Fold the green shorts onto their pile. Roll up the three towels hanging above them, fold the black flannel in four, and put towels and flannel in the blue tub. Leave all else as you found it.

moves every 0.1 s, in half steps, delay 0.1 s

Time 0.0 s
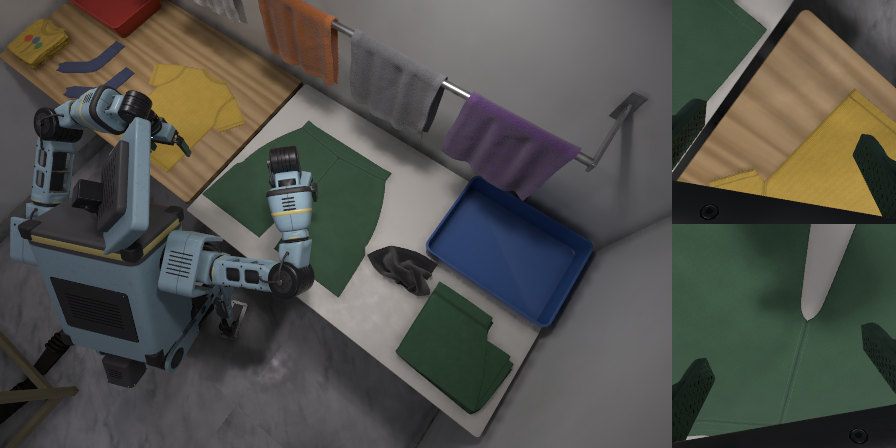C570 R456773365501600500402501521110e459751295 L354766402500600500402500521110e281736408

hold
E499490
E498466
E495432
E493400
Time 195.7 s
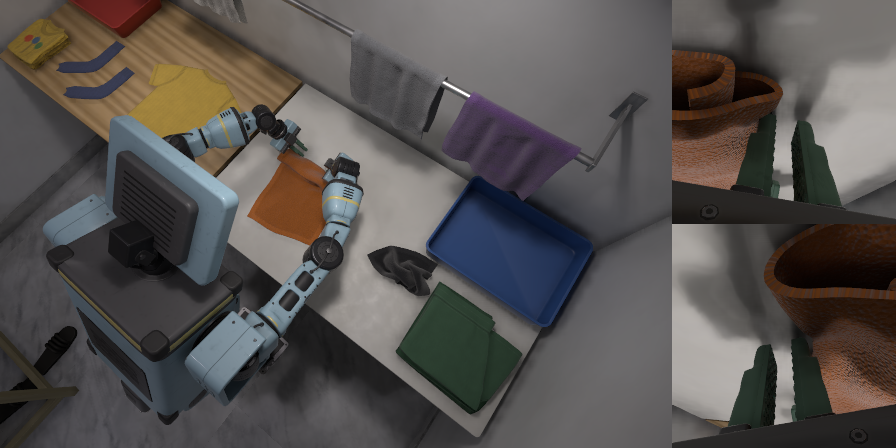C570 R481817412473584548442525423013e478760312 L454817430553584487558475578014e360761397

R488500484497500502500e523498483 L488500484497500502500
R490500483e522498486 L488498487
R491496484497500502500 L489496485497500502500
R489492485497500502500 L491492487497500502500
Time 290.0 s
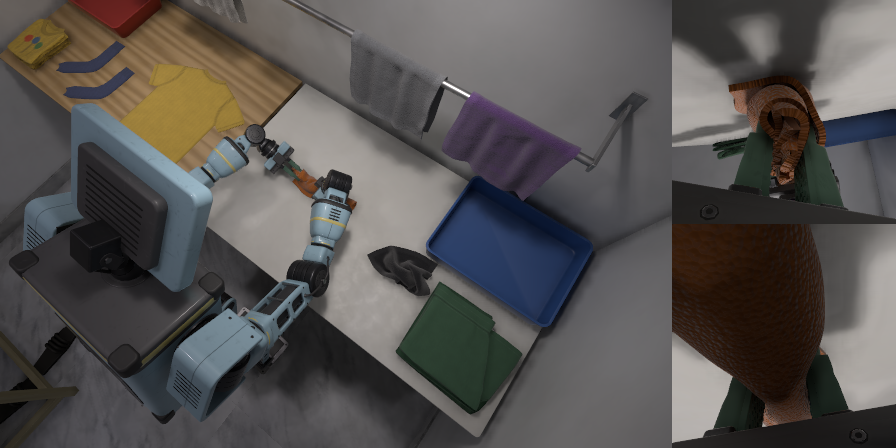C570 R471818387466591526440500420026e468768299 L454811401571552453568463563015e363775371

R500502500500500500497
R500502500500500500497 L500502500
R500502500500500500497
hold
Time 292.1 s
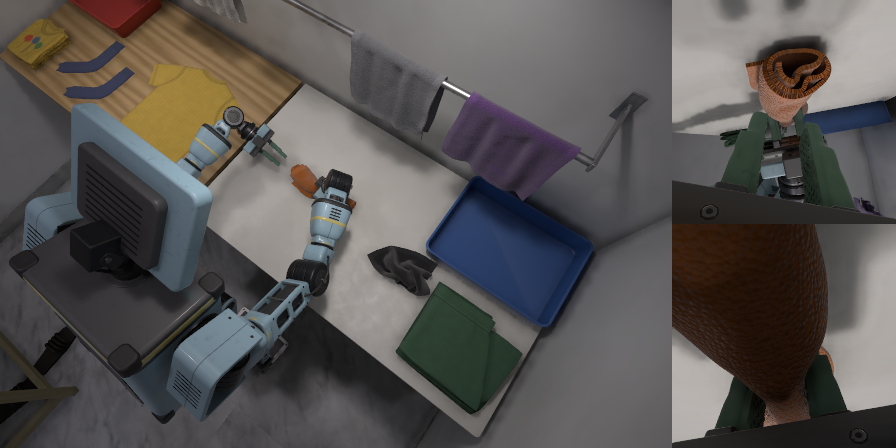C570 R471818387466591525440500420025e468768300 L438800412571553453569463563026e353775376

R500502500500500500497
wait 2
R501486502 L495490504488492504504
R501472502 L489480508478486507507
R501464502500500500497 L485476511475484506500
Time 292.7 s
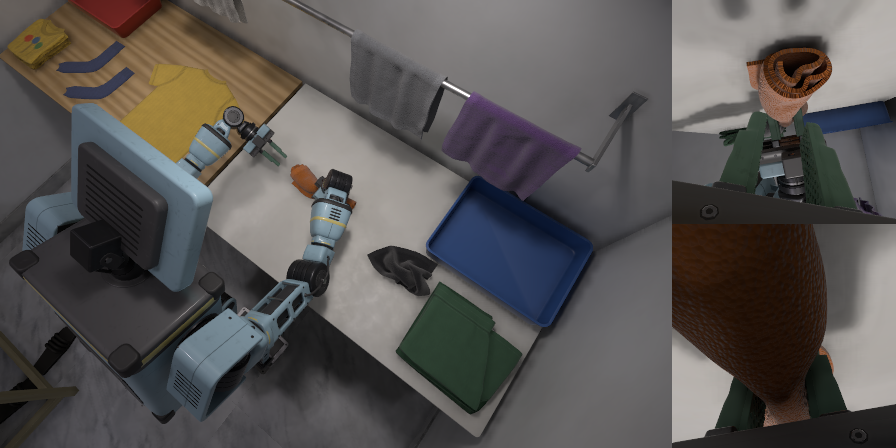C570 R471817387466591525440500420024e468768299 L438800412571552453568466565030e352776376

R501466502500500500497 L485476511475484506504
R502464503500498500497 L486476508473484507500
R502464503500498500497 L486476508473484507503
R501464502500500500497 L485476511475484506500
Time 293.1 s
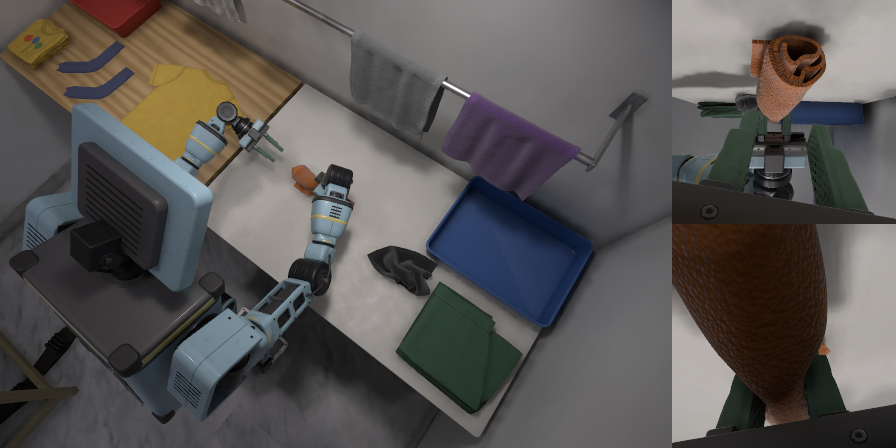C570 R472809388466591525440500420024e469766300 L435794414574546452560484578037e351776377

R503466500500500500497 L485476511475484506504
R509468499500502500497 L489476508471484508500
R513472498500506500500 L493478508469484508503
R515474497500508500497 L493476508469482508500
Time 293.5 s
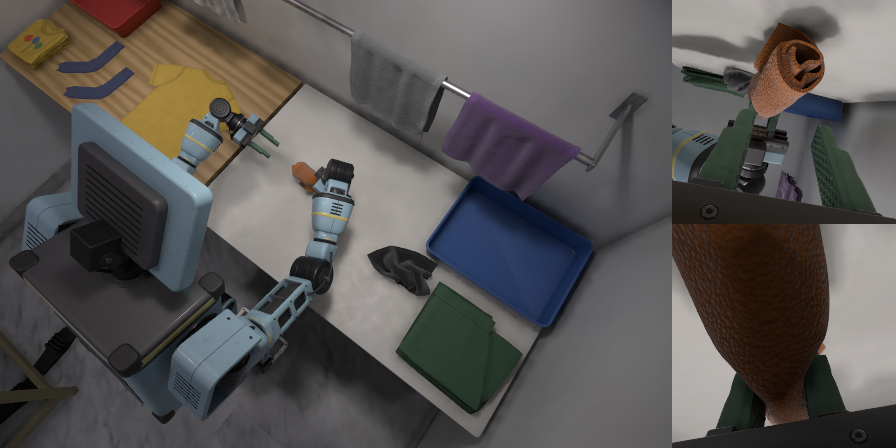C570 R473802388466591525439500420024e471764300 L432789416578541452551504586044e349776377

R516474495500508500500 L493476508469482508503
R516472495500508500497 L492476506467484509500
R516472495500508500500 L493478508466484508504
R515474497500508500497 L491478509469482508500
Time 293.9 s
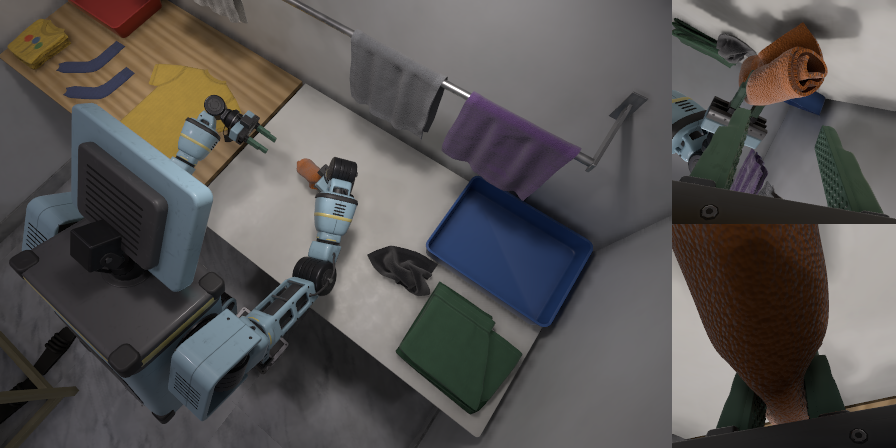C570 R476796387468591527435500424023e473763299 L430784418581535453538528588050e349776377

R516474495500508500500 L491478509469482508503
R516472495500508500497 L491478509467484509500
R516472495500508500500 L493478508466484508503
R516474495500508500497 L491476509469482508500
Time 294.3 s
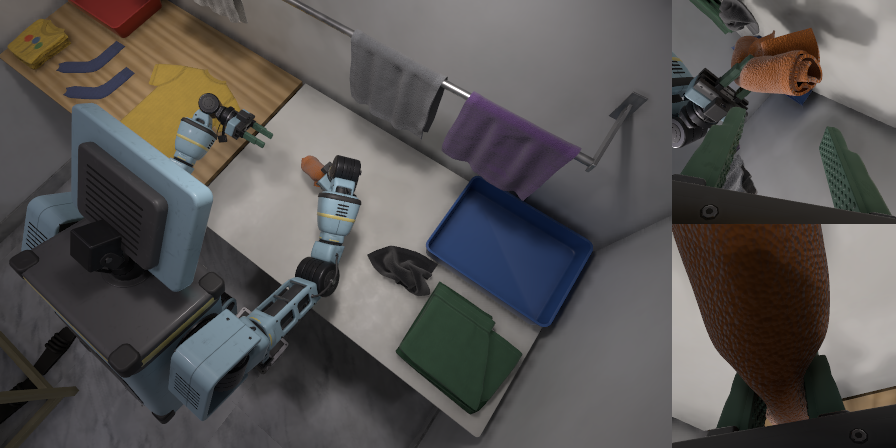C570 R479790386470591529430500428023e475762299 L428779420585530456525551582057e348777376

R516476495500510500500 L491478509469482508503
R520482493500514500497 L493480508468486506500
R526490491500520500500 L498484504468488506500
R529494489500524500497 L498484504468488506500
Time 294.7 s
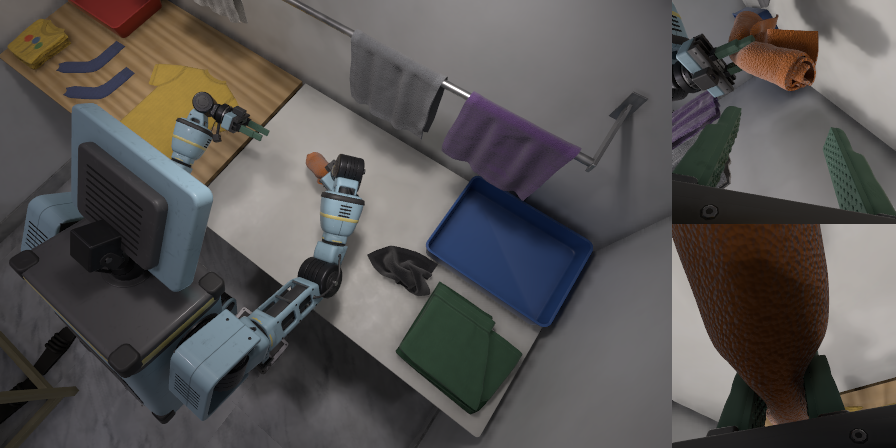C570 R484785384473591532424500435023e478762297 L427774422588524460510573567063e347779375

R531494488500524500500 L497484502468488506504
R529494489500524500497 L497486502468488506500
R529494489500524500497 L497484502468488506500
R532494489500524500497 L496484505466488505500
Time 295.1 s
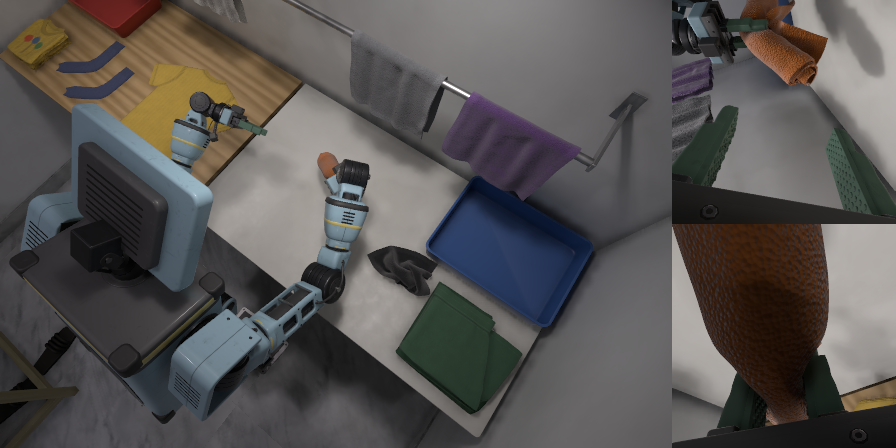C570 R489784382478591536415500448023e479763295 L426771422590520463502586551067e347779374

R529494489500524500497 L496484505466488505504
R529494489500524500497 L498484504468488506500
R531494488500524500497 L497484502468488506503
R531494488500524500497 L497486502468490506500
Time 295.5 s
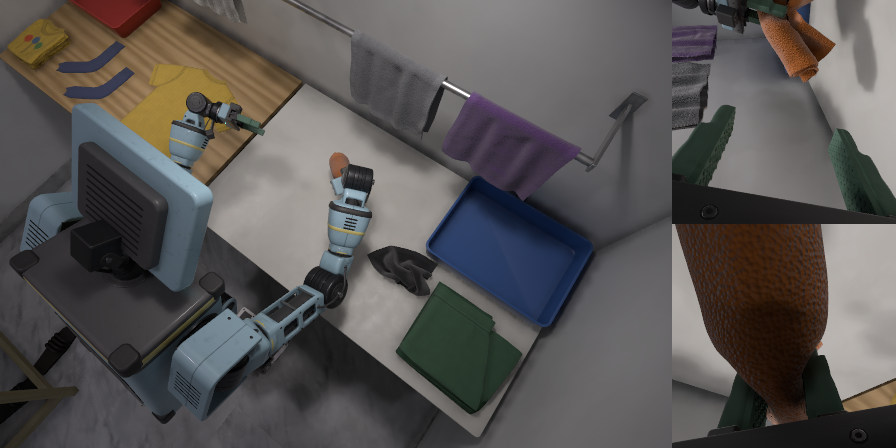C570 R496782379485591540406500465022e481765291 L425767423593515467493597525074e348781372

R529494489500524500497 L496486505469490505500
R529492489500524500497 L496486505469488505500
R531494488500524500497 L496486505468488506504
R531494488500524500497 L498484504468488506500
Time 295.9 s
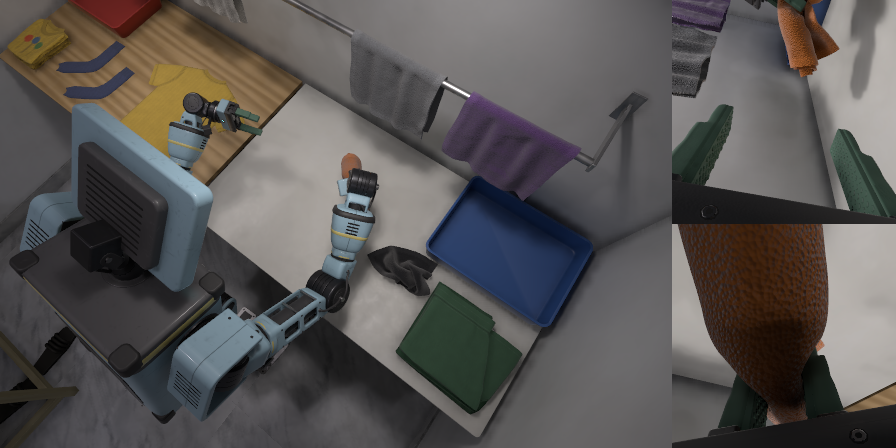C570 R502781377491591542402500480022e482766289 L425764424595512471488599503074e348782371

R531494488499524498497 L498484504468488506500
R528494487499524498497 L496486505466488505500
R528494487500524500497 L496486505466488505505
R530496483500526500497 L498486504466490505500
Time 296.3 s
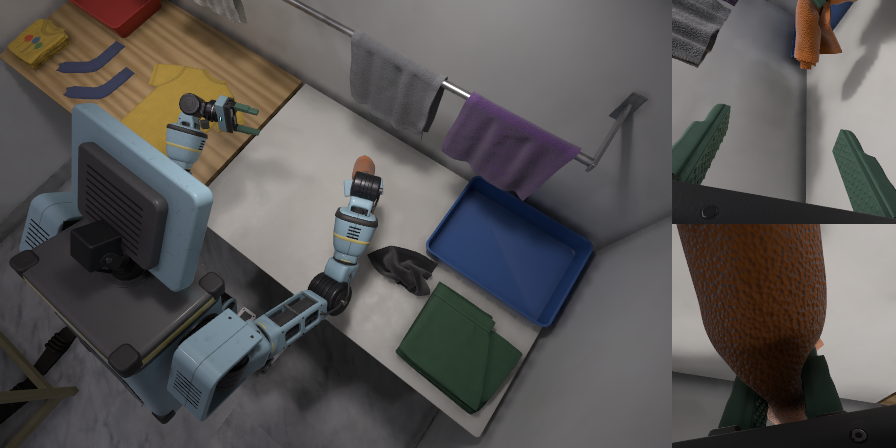C570 R508780374499591542400500498022e483766288 L424761425597511476484596477078e348783370

R532498479500528500497 L500484503465492503500
R531500475500528500497 L500484503464492502500
R530498476500528500497 L500484503464492499504
R530498476500528500497 L500484503464494499500e514500492
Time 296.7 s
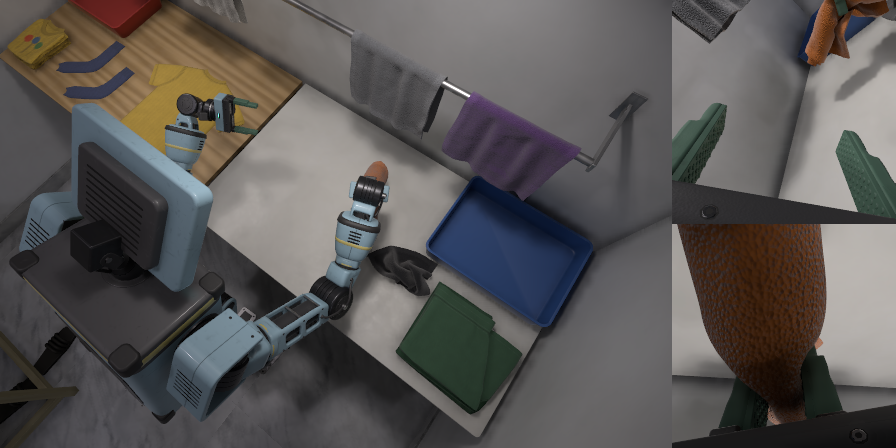C570 R515779370507591542401500517021e484767285 L424758426598508480483586452083e349783368

R529498476500528500497 L500484503464494502500e515500494
R531498475500528500497 L500484503464494502500
R531500475500528500497 L500486503464492502504
R530498476500528500497 L500484503464492502500
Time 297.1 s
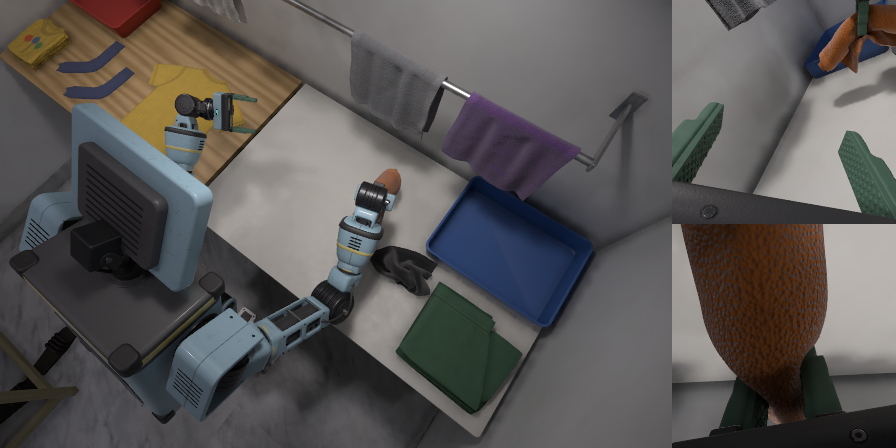C570 R521779364515591539407500537021e485769282 L424754426599504483486570430087e352784367

R530500476498528501497 L498486504464494502503
R530498476500528500497 L499484506464494502500
R530498476499528498497 L501484504464492502500
R528500474499528498497 L500484503466492500500
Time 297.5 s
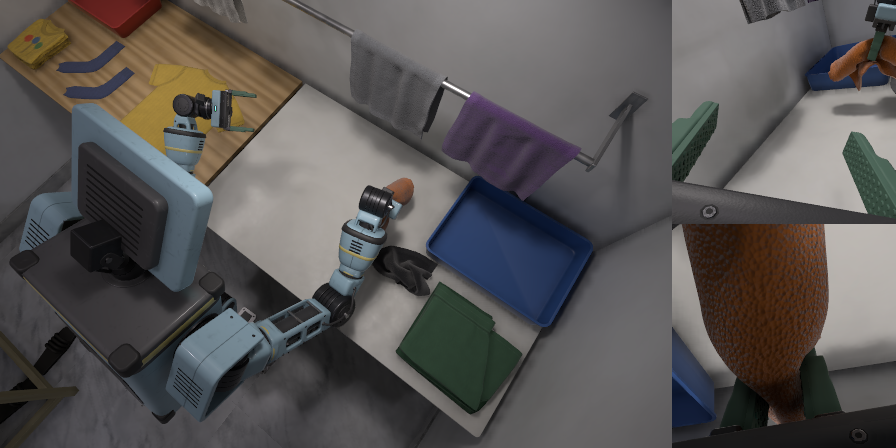C570 R528778358524591535418500557020e486769280 L423750427599501488489545411094e354784366

R530498473500528500497 L500486503466492500504
R530498473500528500497 L501486504464494502500
R528498474500530500497 L499486506464494502500
R528500474500530500497 L498484504464492502500
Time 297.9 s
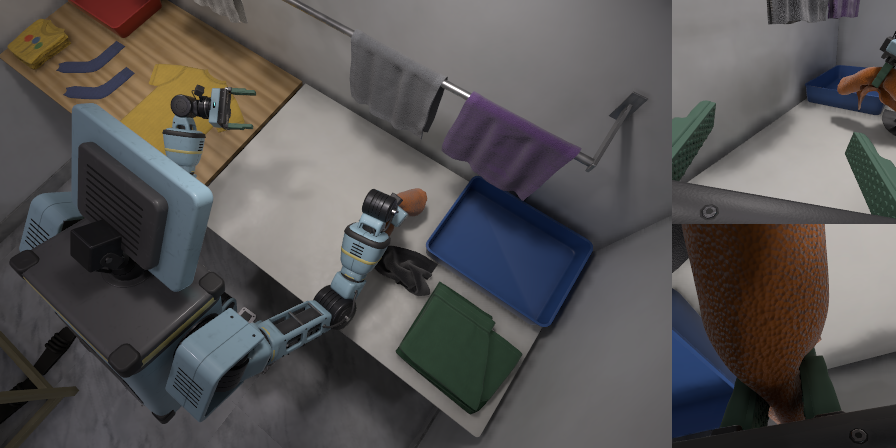C570 R534778353530591530429500570020e486769279 L423748428600500493493523403098e355784365

R527498476500526500497 L500486503466492500500
R517498485500516500497 L501492502480496500500
R506500495500506500497 L500498500493498500503
L498500501
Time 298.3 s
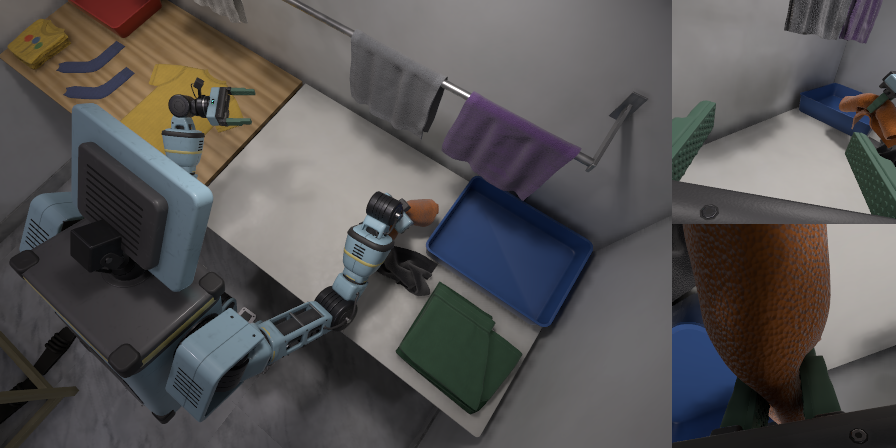C570 R539778348535591525442500582020e487769278 L423745429600500497497501400098e357784364

R498500501500502500497
hold
hold
hold
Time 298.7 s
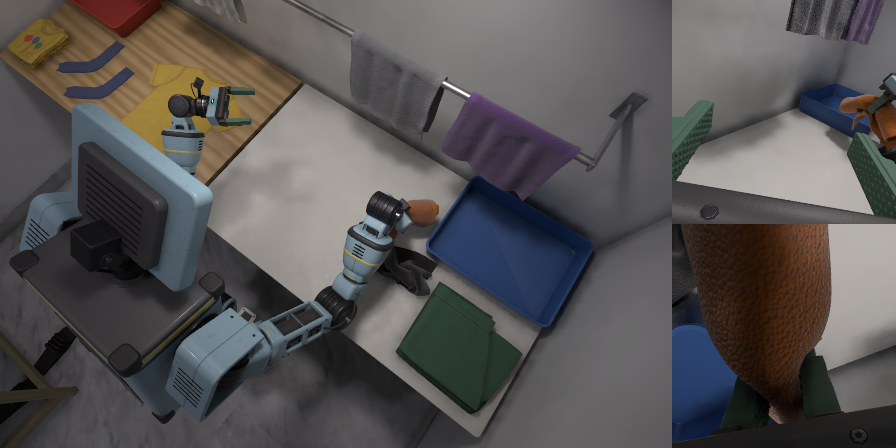C570 R539778349535591524443500582020e487769278 L423745429600500498498500400101e357784364

hold
hold
hold
hold
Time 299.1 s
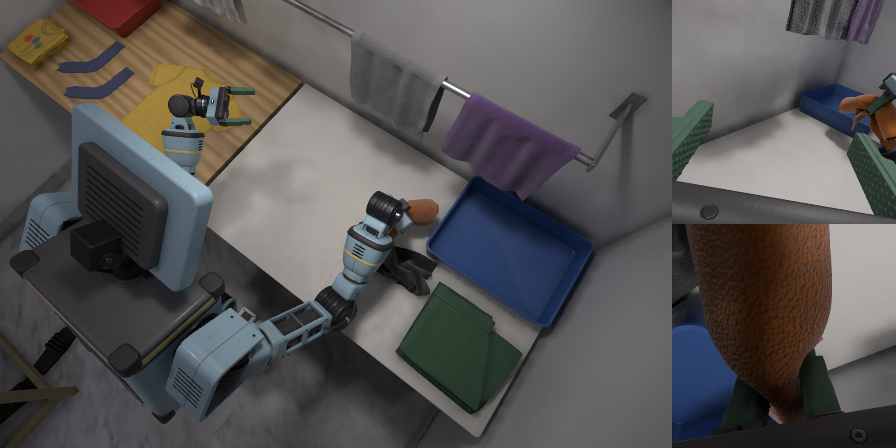C570 R539778349535591524443500582020e487769278 L423745429600500498498500400101e357784364

hold
hold
hold
hold
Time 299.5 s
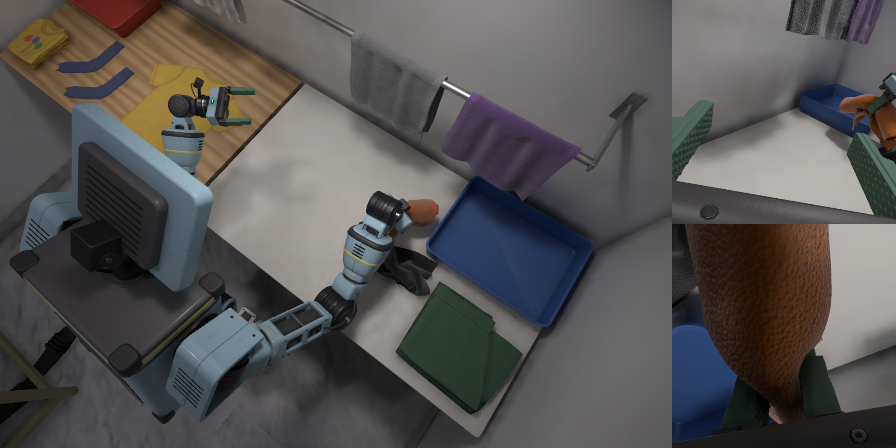C570 R539778349535591524443500582020e487769279 L423745429600500498498500400101e357784364

hold
hold
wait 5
R520490483
R541480468
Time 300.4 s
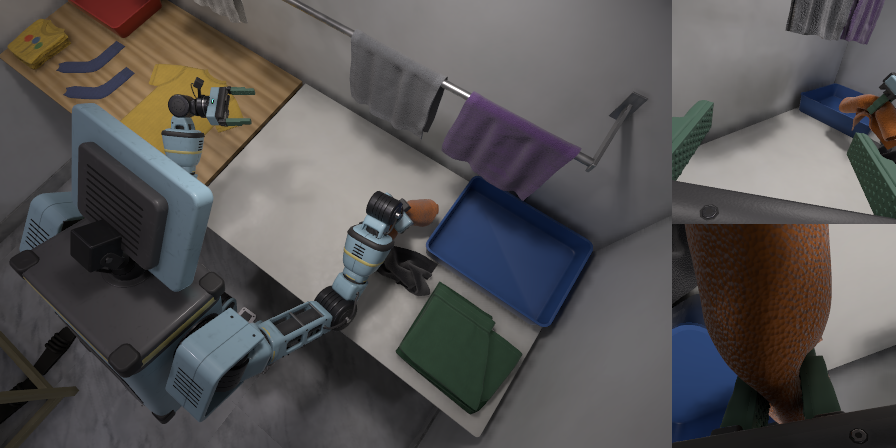C570 R539778348535591524443500582020e487769278 L423745429600500498498500400101e357784364

R551476458e531478475
R548478460
R548476460500500500500
R543478464
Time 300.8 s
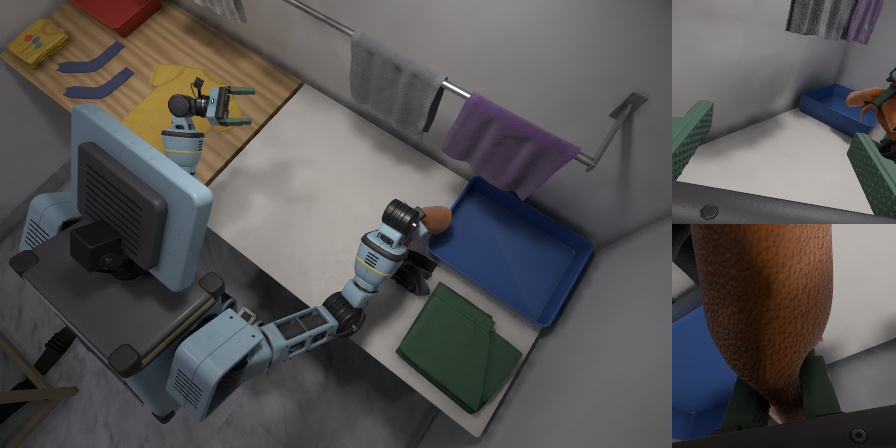C570 R551772339534591525443500582020e493765273 L423745429600500498498500400101e357784364

R528486477
R510494493
hold
hold
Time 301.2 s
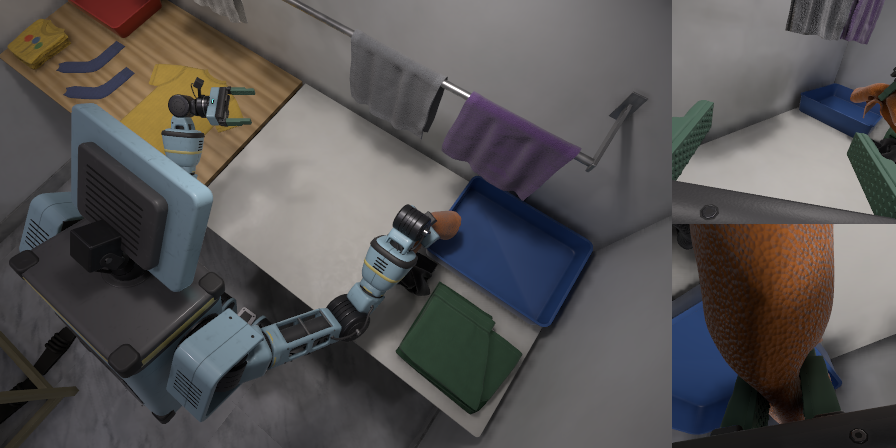C570 R554770336534591525442500582020e495763271 L423745429600500498498500400101e357784364

hold
hold
B500498501
B499494503
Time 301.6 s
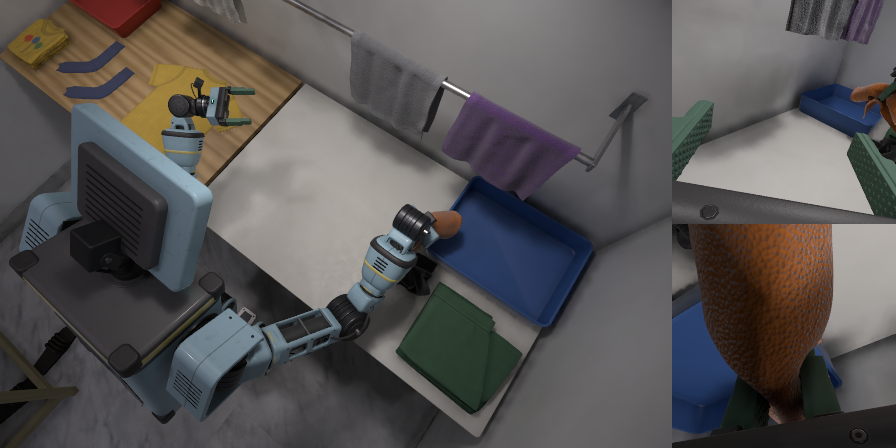C570 R554770336534591524442500582020e495763271 L423745429600500498498500400101e357784364

B499490505
B499487507
B498484509
B498480510
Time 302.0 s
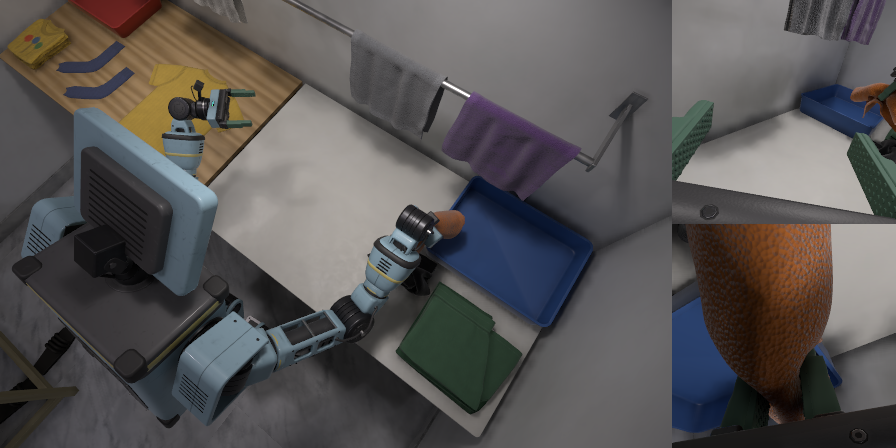C570 R557770336534591525441500581020e499763270 L424745426600500500500500400101e359784360

B498477512
B497474513
B497472515
B497469516
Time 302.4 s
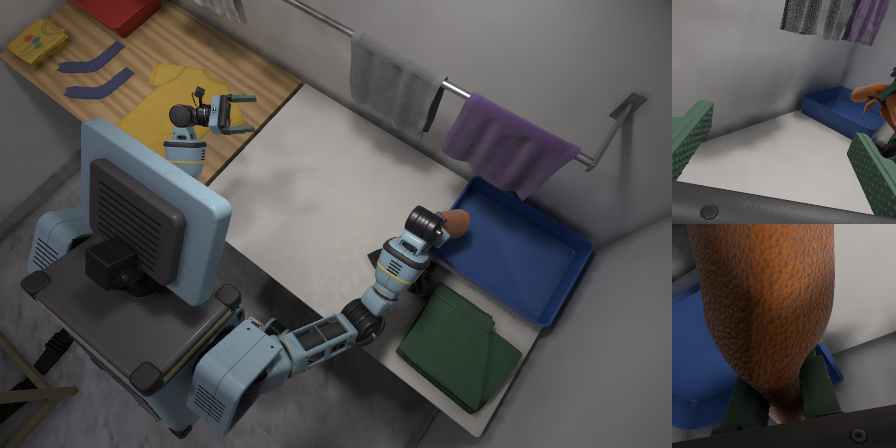C570 R562770335533591526438500579020e505763268 L426745421600500503503500400101e362784354

B497467517
B497465518
B496464519
B496463520
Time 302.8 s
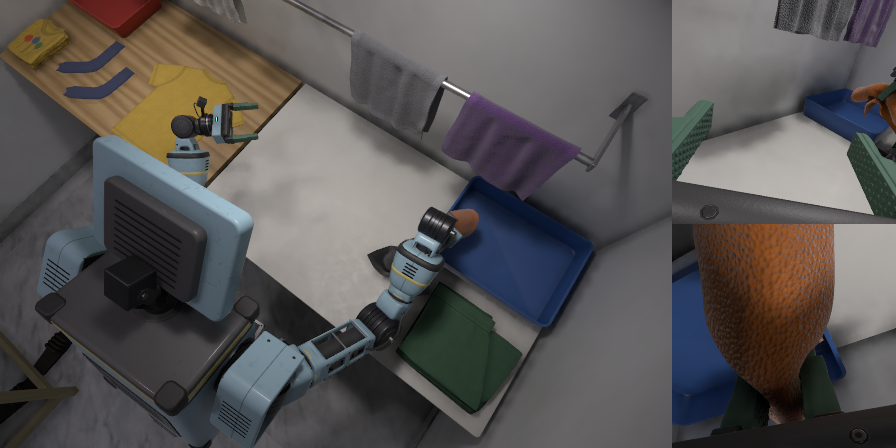C570 R570770336532591528434500575020e518763265 L429745413600500509509500400101e370784341

B496462520
R500500500 B497461520
R502502499500498500497 B497460520
B496461520
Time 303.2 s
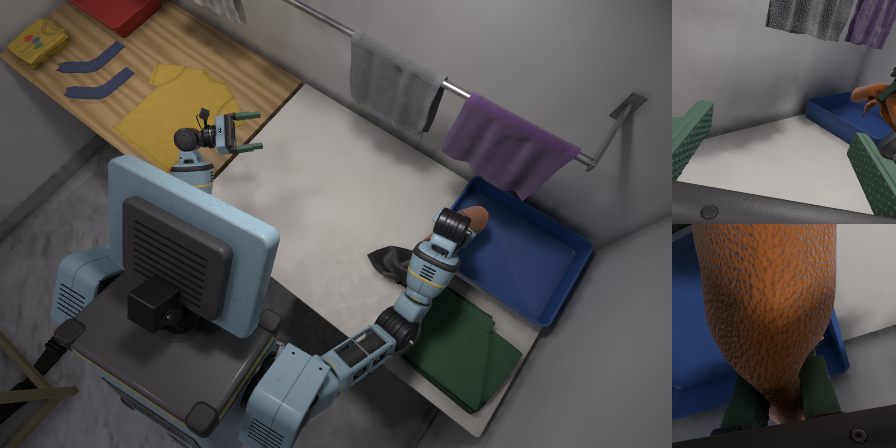C570 R577770336530591530430500572020e528763264 L432745406599500514514500401101e376784333

R500500500 B496462520
B496463520
B497463519
B497465518
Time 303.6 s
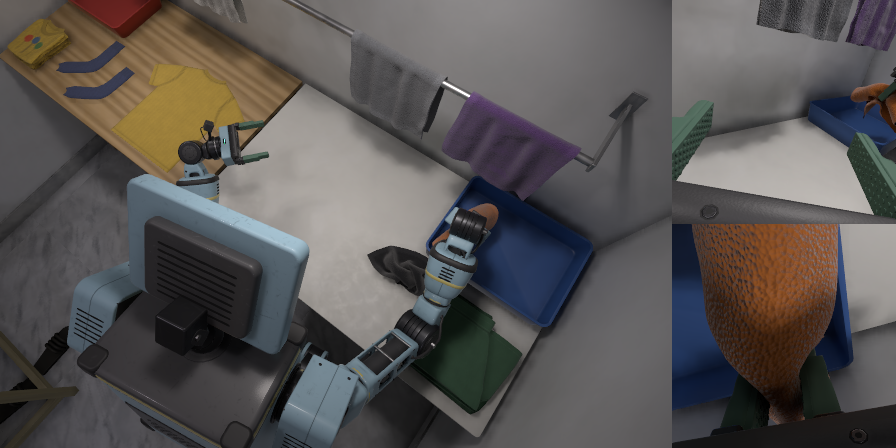C570 R585770337528591531426500567020e541763262 L436745399598500520520500402101e385784322

B497467517
B497469516
R498498501500498500497 B497471515
B497474514
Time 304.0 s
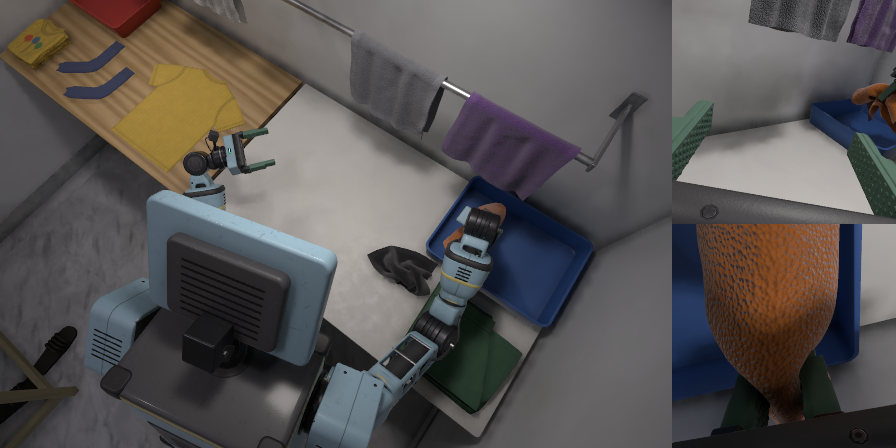C570 R592770339526591533422500563020e552763261 L441745392597500525525500403101e394784313

B498477512
B498480510
B498483508
B498487507
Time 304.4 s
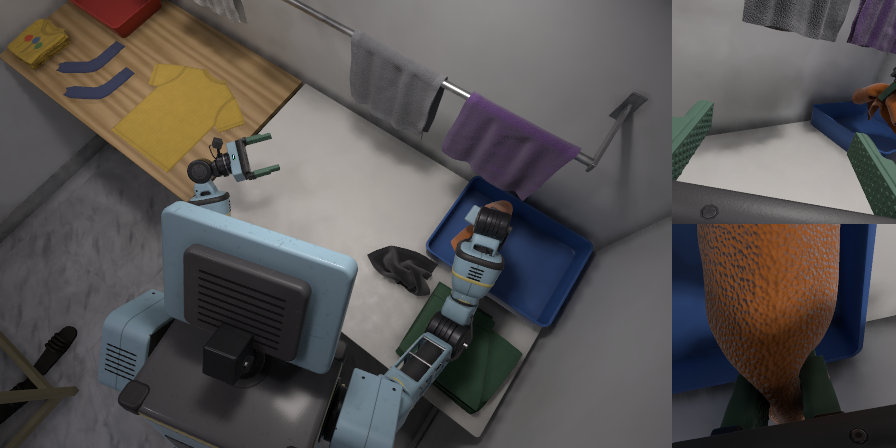C570 R598770340525591534420500560020e561763261 L444745388596500529529500404101e401784306

B499490505
B500494504
hold
hold
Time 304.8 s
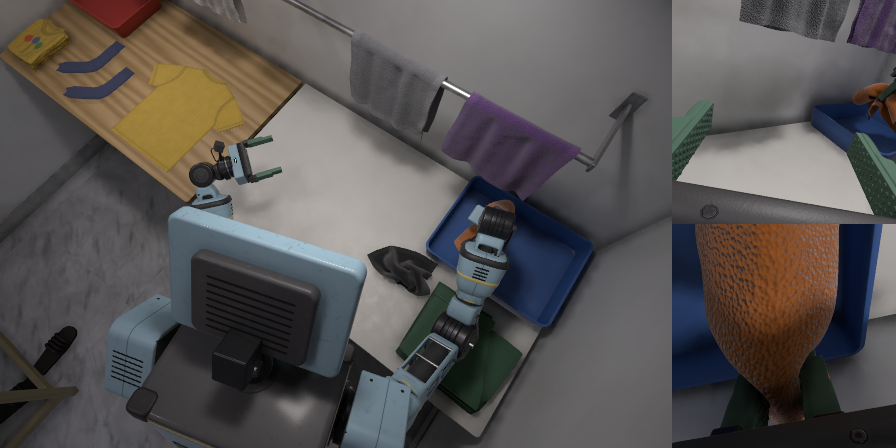C570 R599770341524591534419500559020e563763261 L445745387595500530530500405101e402784304

hold
hold
hold
hold
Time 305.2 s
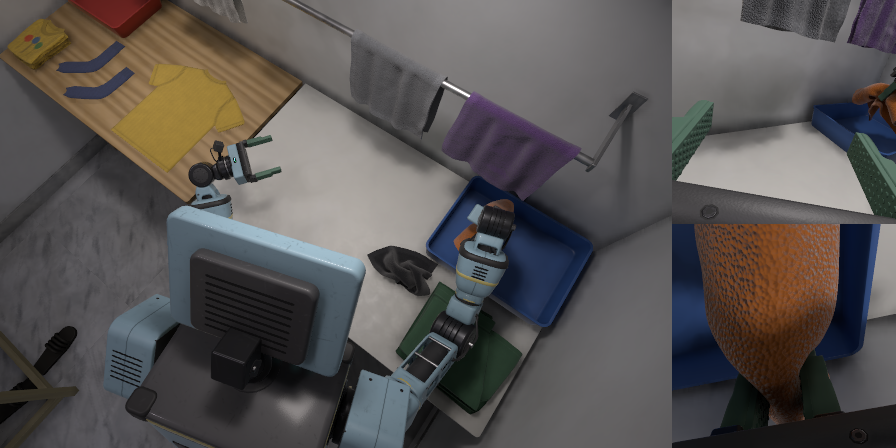C570 R599770341525591534419500559020e563763261 L444745387595500530530500405101e402784304

hold
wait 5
R503504501
R515524508
R528546514
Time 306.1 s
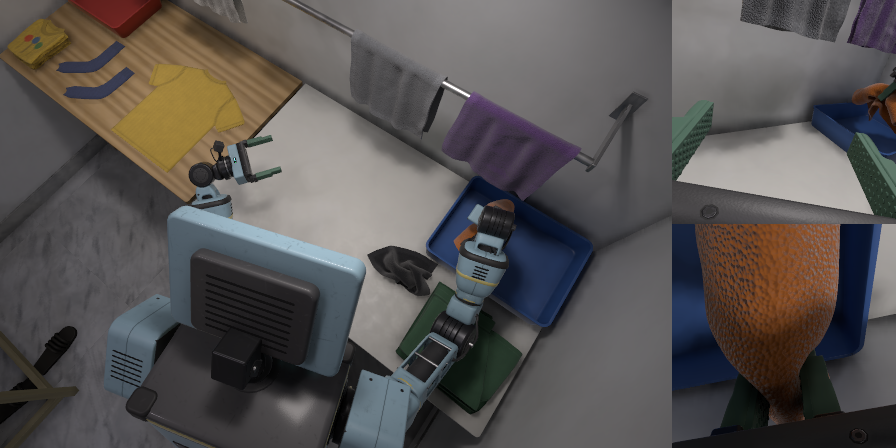C570 R600772342525591534419500559020e563763261 L444745387595500530530500405101e402784304

R533556519500500500500
R533556517
R527548506501500497500
R522540491
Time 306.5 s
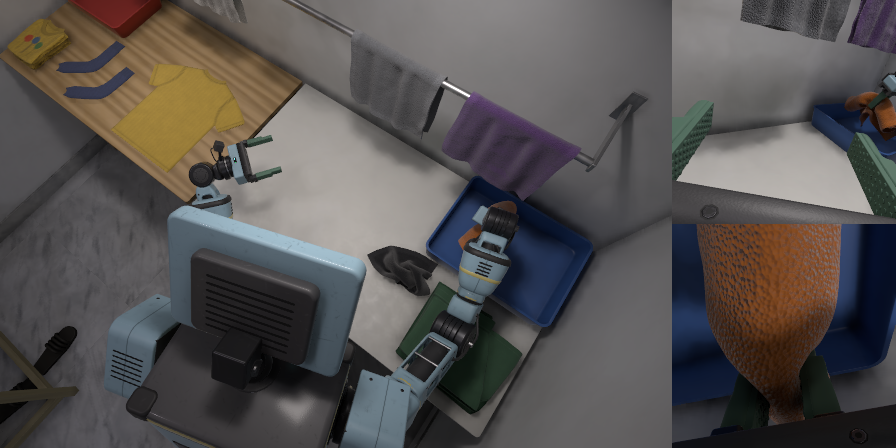C570 R606783345525591534419500559020e563763261 L444745387595500530530500405101e402784304

R522536483
R524536482
R522536485
R521534485
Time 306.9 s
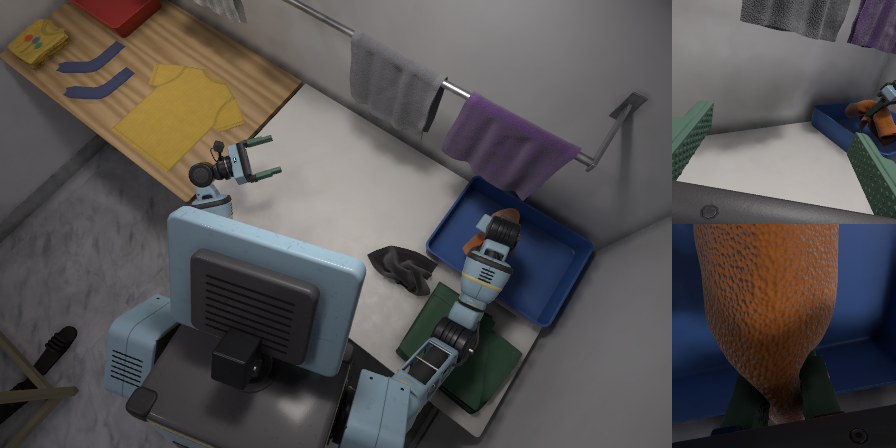C570 R611791341526590534420500560020e564766258 L444745387595500530530500405101e402784304

R524528482
R529522478497500499500
R533518477497500497500
R531518478
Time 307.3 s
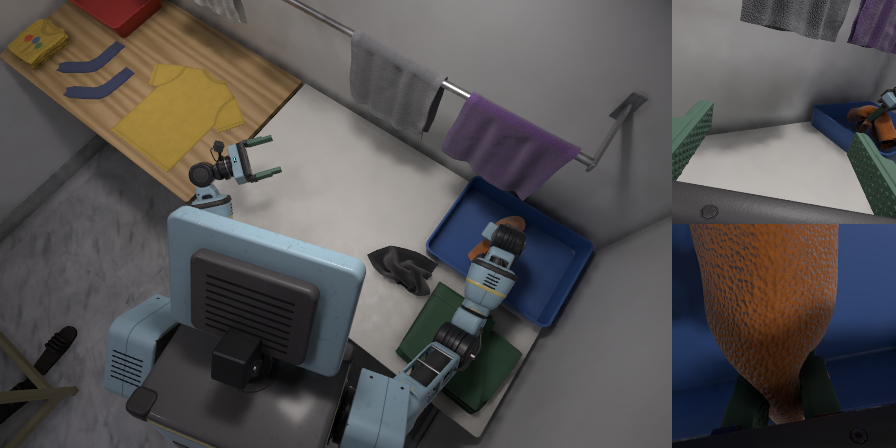C570 R618797337526591533420502560020e566767254 L444745387595500530530500405101e402784304

R531518478499498496500
R530518476
R530518476497500497497
R531516478
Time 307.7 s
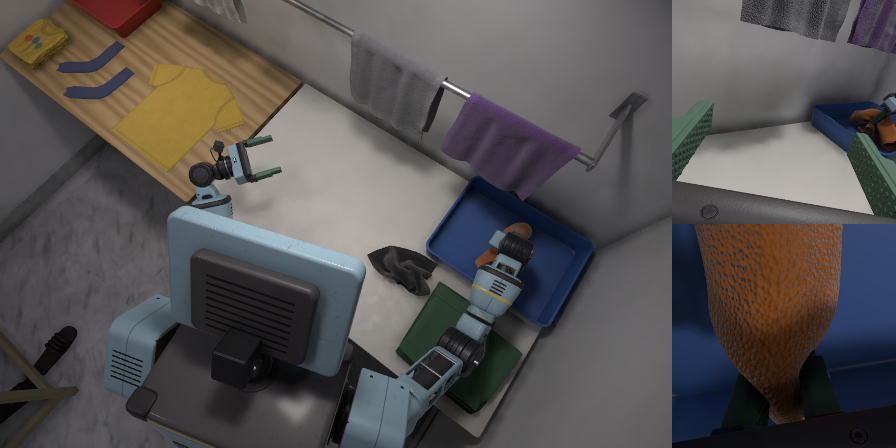C570 R623801332528590532420503559020e567768251 L444745387595500530530500405101e402784304

R531516478499498496500
R533518477499498496500
R531518478497500497500
R531518478497500497500
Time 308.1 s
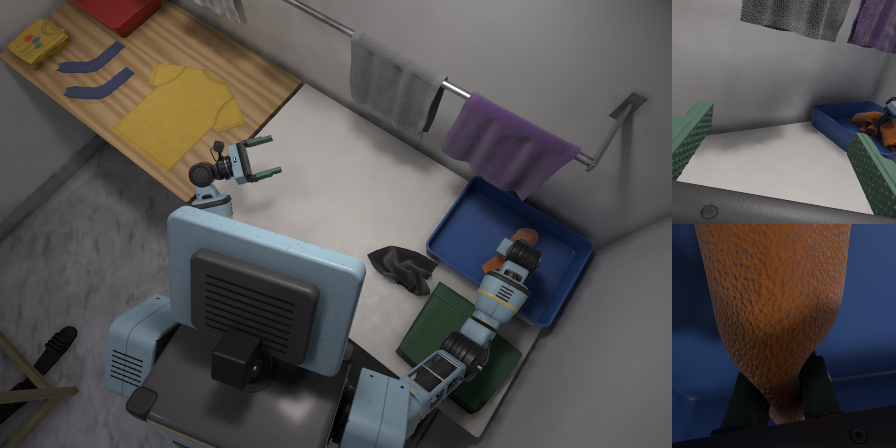C570 R630805327530590531420506559020e569767248 L444745387595500530530500405101e402784304

R529516478497500497500
R528514481496500495497
R526512481496498493500
R528512481496498493500
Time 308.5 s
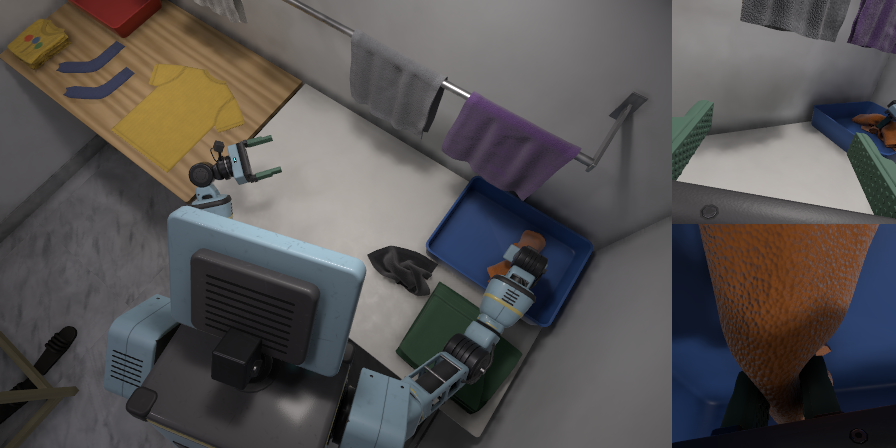C570 R637808322533590529420510559020e571766246 L444745387595500530530500405101e402784304

R528512481496500495497
R528512481496500495500
R526512481496500493500
R526512481496500493500
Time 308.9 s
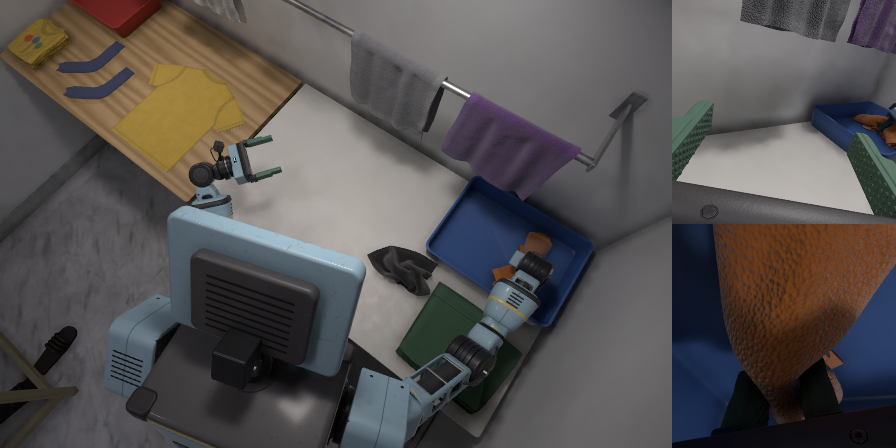C570 R642811318535590527420514559020e572766246 L444745387595500530530500405101e402784304

R526512481496500495497
R527512479496500495500
R527512479496500493500
R524512482496500495497
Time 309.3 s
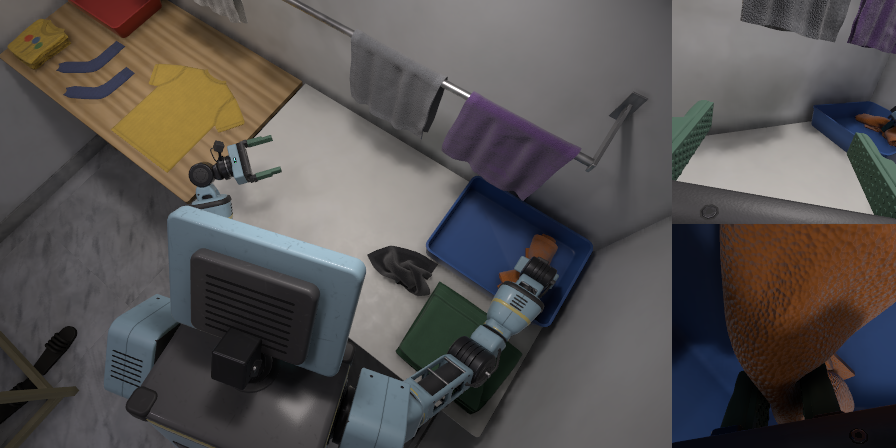C570 R649814314539589524421519559020e573764244 L444745387595500530530500405101e402784304

R515508489497500497500
hold
hold
hold
hold
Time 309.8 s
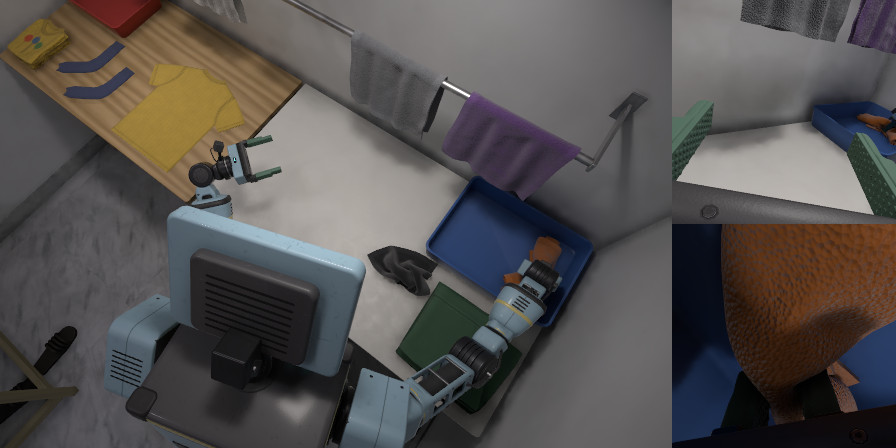C570 R650814312540589523422521559020e574764245 L444745387595500530530500405101e402784304

hold
R509502495496500493500
R519502488492500488500
R523502487489500487500
R523500487489500487500
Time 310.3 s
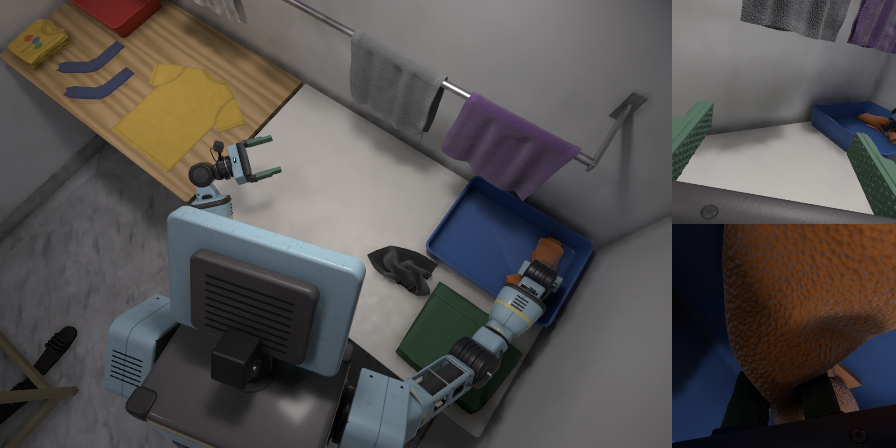C570 R653814311545587520423527558020e574764244 L444745387595500530530500405101e402784304

R523500487489498487497
R521500487490498488500
R507502496497498497497
R492504507502496506500
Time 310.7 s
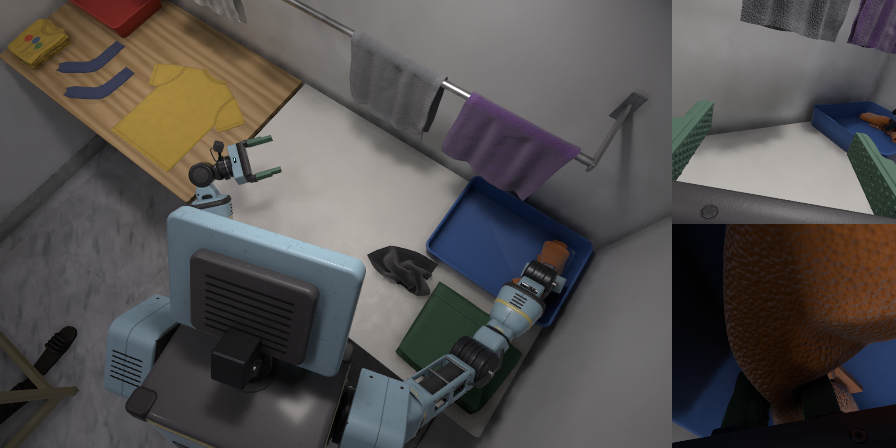C570 R657814308551584515425536555020e574763245 L444745387595500530530500405101e402784304

R483506512505494511497
R479506515506492513500
R479506515506492513497
R480506517507492515500
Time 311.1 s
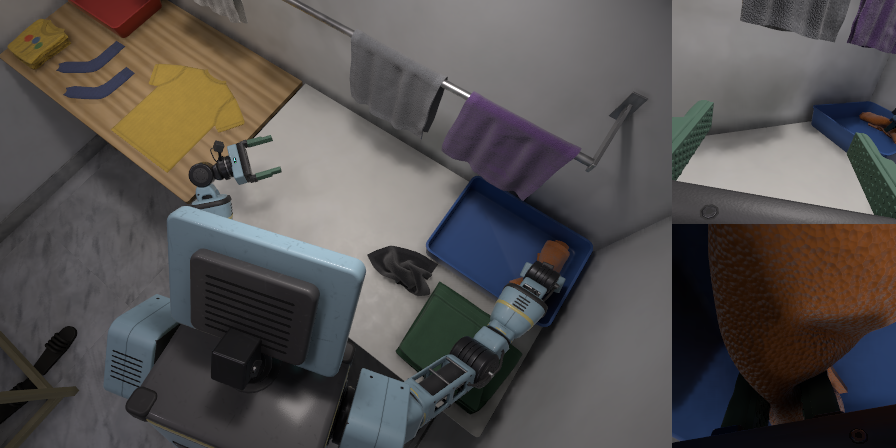C570 R654815310544587520420528553019e574763245 L444745387595500530530500405101e402784304

R480506517507492515497
R479506515506492513500
R486506509505496509500
hold
